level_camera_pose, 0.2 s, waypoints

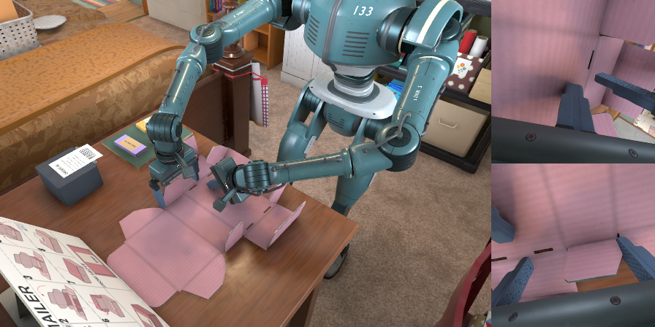R -173 697 649, 2 100 4, -65 4 -76, 110. L -87 708 678, -57 65 50, -48 -76 44, 0. Base. Camera 724, 0 68 73, 100 0 0
R457674412502600504435504424110 L478677419443565550452424544000 B500500500

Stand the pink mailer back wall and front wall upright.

R458673413502600505436505424110 L479680420445567550450426545000
